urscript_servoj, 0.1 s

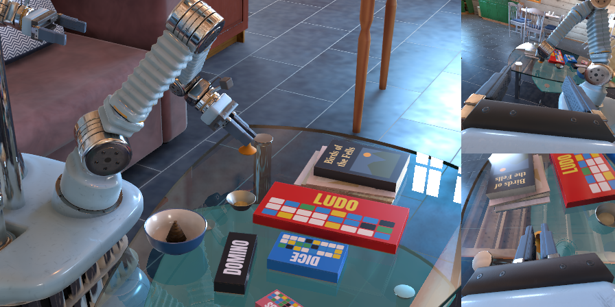R joints 43 19 44 138 88 -84 149, 377 -417 89, 7 -79 -61, -100 -8 0, 14. L joints 9 -4 -2 131 64 75 53, 368 95 288, 11 -98 -16, -99 -11 1, 94. Torso joints 184. Camera -1182 -1134 984, 79 39 -48, 44 -90 0
servoj([0.7497, 0.3334, 0.7664, 2.4021, 1.5373, -1.4695, 2.5958]) # right
rq_move(217) # right
servoj([0.1560, -0.0643, -0.0277, 2.2927, 1.1229, 1.3074, 0.9228]) # left
rq_move(0) # left
set_torso([0.184])

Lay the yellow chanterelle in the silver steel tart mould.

servoj([0.8126, 0.2854, 0.7822, 2.4221, 1.6180, -1.4896, 2.6509]) # right
rq_move(221) # right
servoj([0.1562, -0.0639, -0.0279, 2.2931, 1.1231, 1.3066, 0.9218]) # left
